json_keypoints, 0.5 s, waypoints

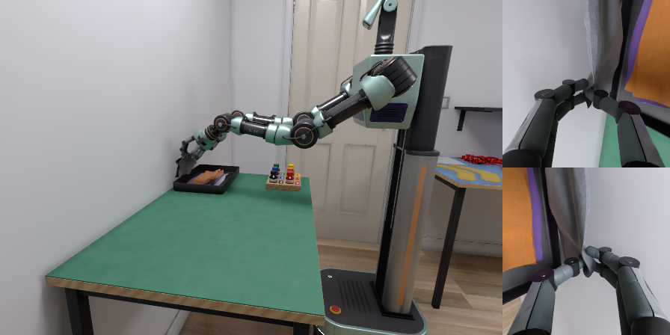R 833 -97 150, 77 22 -61, 62 2 79, 0, tips 0 -6 142, 12 7 145, -12 8 145. L 824 99 150, 78 -16 -60, -61 -2 -79, 0, tips 0 6 143, 12 -5 145, -12 -6 145. Base. Camera 350 1187 386, 17 -96 -24, -98 -18 2
{"right": {"points": [740.8, -123.0, 222.6, 826.6, -97.4, 142.1, 838.9, -96.9, 157.8], "thumb": [0.0, -5.5, 142.3], "index": [11.5, 6.9, 144.8], "middle": [-11.5, 8.3, 144.8]}, "left": {"points": [730.7, 118.0, 222.4, 818.3, 98.6, 142.1, 830.6, 99.1, 157.9], "thumb": [0.0, 6.0, 142.8], "index": [11.5, -5.0, 144.7], "middle": [-11.5, -5.9, 144.8]}, "base": [0.0, 0.0, 0.000]}

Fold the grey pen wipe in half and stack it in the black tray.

{"right": {"points": [743.8, -124.6, 217.4, 830.6, -98.1, 138.2, 842.6, -97.6, 154.1], "thumb": [0.0, 11.0, 132.2], "index": [11.5, -7.4, 137.9], "middle": [-11.5, -6.8, 137.7]}, "left": {"points": [732.7, 116.9, 217.1, 821.6, 97.7, 138.2, 833.7, 98.2, 154.2], "thumb": [0.0, -11.4, 133.2], "index": [11.5, 10.6, 136.8], "middle": [-11.5, 8.8, 137.6]}, "base": [0.1, 0.1, 0.000]}
